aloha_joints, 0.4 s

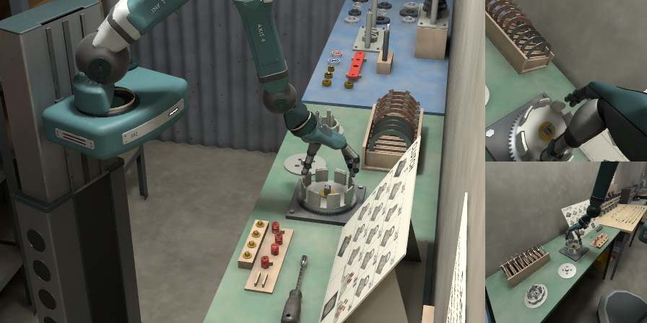R joints -37 42 124 -24 6, 446 312 96, -2 6 -100, 85 53 2, 96, tips 15 -9 124, 24 102 125, 6 102 125. Torso joints 774. Base. Camera 1182 -1097 1041, -50 71 -50, 83 56 -2
[-0.642, 0.729, 2.167, -0.419, 0.105, 1.00, 0.015, -0.009, 0.124, 0.024, 0.102, 0.125, 0.006, 0.102, 0.125, 0.774, 0.000, 0.000, 0.000]

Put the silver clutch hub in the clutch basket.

[-0.742, 0.735, 2.133, -0.391, 0.102, 0.98, 0.016, -0.007, 0.125, 0.024, 0.101, 0.125, 0.006, 0.102, 0.125, 0.774, 0.000, 0.000, 0.001]
